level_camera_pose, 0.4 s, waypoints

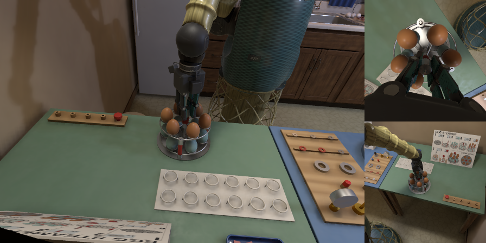R 39 406 567, 0 100 0, 89 0 45, 22. Base. Camera 541, 4 62 78, 100 -6 0
R510601392500600500589500545022 B500500500

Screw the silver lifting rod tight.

R510601392500600500589500545012
